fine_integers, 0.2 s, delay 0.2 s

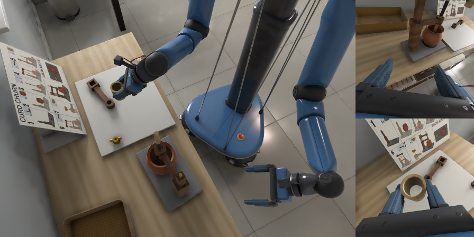R 556 -280 247, 40 -58 -71, -82 -58 1, 48. L 558 288 212, 42 -71 -57, -86 -50 -1, 94. Base. Camera 822 215 1054, -34 -28 -90, -61 80 -2
55566,-28002,24672,23224,-12014,9515,4834,55835,28786,21248,21123,-12176,11152,9400,0,0,0

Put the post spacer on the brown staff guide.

60433,-20533,29568,24149,-10800,9919,3835,55826,28800,21252,21117,-12174,11155,9400,1,9,2
